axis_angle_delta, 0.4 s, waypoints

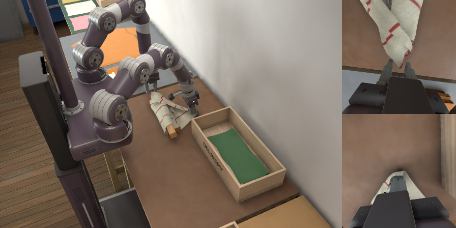R 495 85 827, 15 0 -99, -3 -100 0, 2. L 346 296 867, 1 0 -100, -100 2 -1, 35. Base. Camera -11 -1060 1923, 24 71 -66, 93 -37 -6

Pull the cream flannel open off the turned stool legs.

right position: 0.0 0.0 0.0; gripper: 0.1
left position: 0.4 1.0 3.3; rotation: -0.02 0.22 0.98 0.9; gripper: 3.5
base: 0.0 0.0 0.0
